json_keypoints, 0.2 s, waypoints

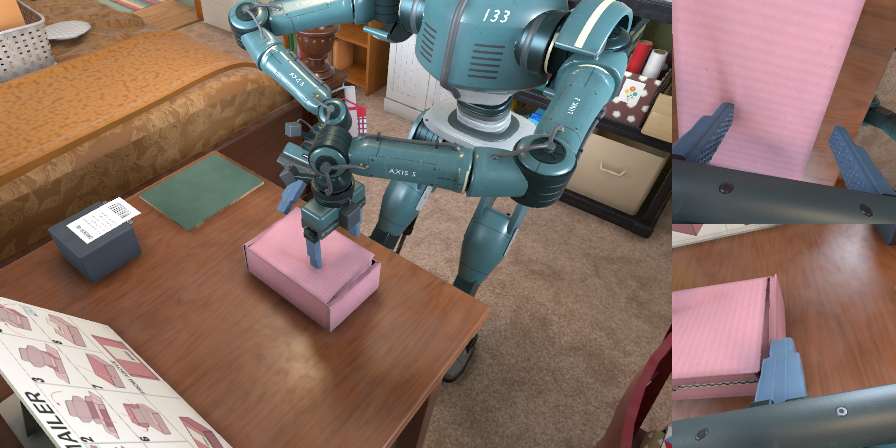R 492 -122 83, 81 8 -59, 12 -99 2, 0. L 507 30 92, -5 0 -100, -100 0 5, 92. Base. Camera 969 448 724, -54 -49 -68, -67 74 0
{"right": {"points": [394.9, -131.5, 153.9, 490.4, -111.6, 83.3, 492.7, -131.5, 83.7]}, "left": {"points": [513.2, 30.3, 212.1, 450.8, 29.8, 95.3, 562.6, 29.8, 89.2]}, "base": [0.0, 0.0, 0.000]}

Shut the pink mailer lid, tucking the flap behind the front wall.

{"right": {"points": [395.1, -131.0, 151.3, 490.7, -112.1, 80.6, 492.9, -132.0, 81.2]}, "left": {"points": [517.3, 32.5, 200.7, 448.0, 31.7, 88.0, 558.8, 33.0, 75.1]}, "base": [-0.1, -0.1, 0.000]}
